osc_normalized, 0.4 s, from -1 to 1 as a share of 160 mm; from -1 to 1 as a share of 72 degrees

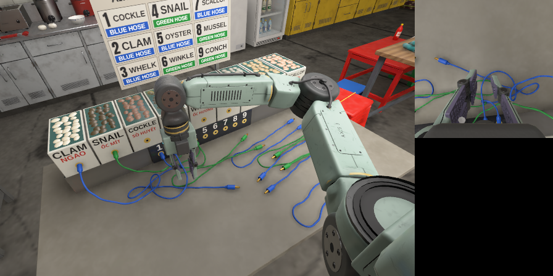R 622 154 111, -12 2 -99, 15 99 1, 29. Base. Camera 213 266 608, 68 -31 -67, -47 -88 -6

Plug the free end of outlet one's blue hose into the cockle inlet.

[-0.168, -0.415, -0.093, 0.004, -0.008, 0.574, 0.52, 0.000, 0.000, 0.000]
